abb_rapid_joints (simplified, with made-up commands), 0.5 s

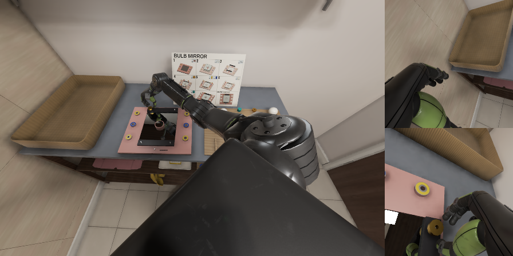R joints 49 18 -17 49 41 -61 -27, 665 -263 43, 0 0 -100, 91 41 0, 33, tips 15 23 125, 24 71 125, 6 71 125, -10 40 66, -21 39 60. L joints 114 62 -73 111 86 -97 48, 442 273 450, 0 0 -100, -100 0 0, 96, tips 15 12 123, 21 -106 124, 4 -106 125, -13 -107 122, -28 -104 102. Torso joints 460. Base. Head -44 55. Camera 76 -50 618, 41 -40 -82, -69 -72 0
T_ROB_R: MoveAbsJ [48.7,18.4,-17.4,49.2,41.3,-61.2,-27.4], v10, fine, tool0;
T_ROB_R: g_MoveTo 32.6;
T_ROB_R: Set_thumb [15.2,23.3,124.6];
T_ROB_R: Set_index [23.7,71.2,125.3];
T_ROB_R: Set_middle [6.4,70.7,125.4];
T_ROB_R: Set_ring [-9.8,40.1,66.4];
T_ROB_R: Set_little [-21.2,39.3,59.8];
T_ROB_L: MoveAbsJ [114.4,62.1,-73.3,111.2,86.5,-97.2,48.0], v10, fine, tool0;
T_ROB_L: g_MoveTo 96.0;
T_ROB_L: Set_thumb [15.1,12.0,123.1];
T_ROB_L: Set_index [21.1,-105.7,124.2];
T_ROB_L: Set_middle [4.0,-106.2,125.3];
T_ROB_L: Set_ring [-12.5,-106.9,121.5];
T_ROB_L: Set_little [-28.1,-104.4,102.2];
Set_torso [460.5];
Set_base [0.0,0.0,0.0];
Set_head [-44.0,55.1];

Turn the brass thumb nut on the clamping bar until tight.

T_ROB_R: MoveAbsJ [41.9,19.1,-18.1,62.7,38.1,-64.5,-19.5], v150, fine, tool0;
T_ROB_R: g_MoveTo 32.3;
T_ROB_R: Set_thumb [15.8,23.5,124.2];
T_ROB_R: Set_index [23.3,70.5,125.6];
T_ROB_R: Set_middle [6.5,70.7,125.2];
T_ROB_R: Set_ring [-9.8,40.2,66.7];
T_ROB_R: Set_little [-21.4,39.5,59.4];
T_ROB_L: MoveAbsJ [114.4,62.1,-73.3,111.1,86.5,-97.2,48.1], v10, fine, tool0;
Set_base [-0.1,-0.2,0.0];
Set_head [-43.8,55.0];
